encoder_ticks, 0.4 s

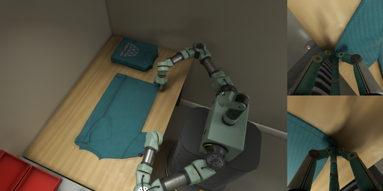R joints 97 55 -100 108 -121 99 24, 480 -295 27, 5 0 -100, -100 2 -5, 0, tips 0 -8 145, 0 5 145, -6 -2 147. L joints 93 49 -94 135 -127 105 52, 368 198 29, 5 0 -100, 100 -1 5, 1, tips 0 10 147, 7 -3 147, -7 -3 148. Torso joints 266. Base. Camera 240 572 1297, 22 -50 -84, -93 -36 -3
3148,2670,905,3279,677,3172,2323,0,0,-8,145,0,5,145,-6,-2,147,3101,2605,977,3585,602,3248,2642,1,0,10,147,7,-3,147,-7,-3,148,266,0,0,2048

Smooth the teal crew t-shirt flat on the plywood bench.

3165,2703,909,3348,674,3194,2349,40,0,17,127,-28,-16,115,30,-18,112,3112,2610,995,3644,618,3273,2682,42,0,-20,126,-29,17,112,30,17,112,266,0,0,2048
